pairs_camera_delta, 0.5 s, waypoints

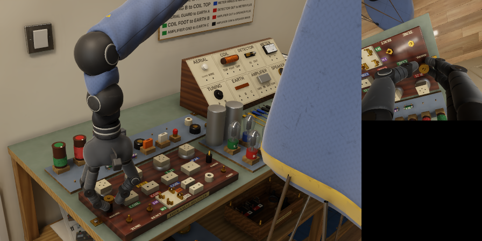R -167 187 974, -3 89 45, -94 13 -32, 18, tips 0 -20 176, 15 17 177, -15 24 178. Base. Camera 670, 4 -89 -44

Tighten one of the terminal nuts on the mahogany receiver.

position x=+29 y=-60 z=+26 rotation rx=+0.3 ry=-5.2 rz=-2.5 grip=+7 thumb thumb_x=+0 thumb_y=-4 thumb_z=+1 index index_x=+0 index_y=+7 index_z=+1 middle middle_x=+0 middle_y=-1 middle_z=+0 | base forward=+0 left=+0 turn_left=+0.0
